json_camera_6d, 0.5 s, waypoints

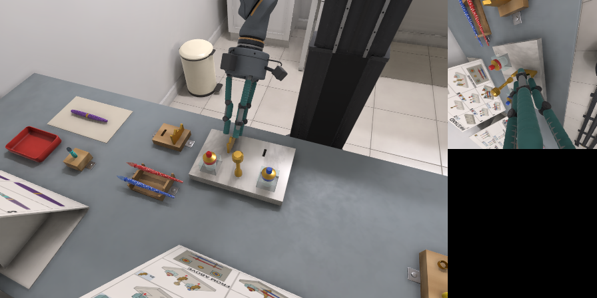R 27 -48 664, -17 95 26, -20 -29 94, 26. Camera 571, -6 -60 -80
{"arm": {"position": [0.027, -0.048, 0.664], "rotation": [-0.964, -0.110, -0.244, -0.204, -0.289, 0.935], "gripper": 0.026}}

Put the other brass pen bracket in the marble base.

{"arm": {"position": [0.031, -0.063, 0.660], "rotation": [-0.964, -0.106, -0.242, -0.203, -0.290, 0.935], "gripper": 0.026}}
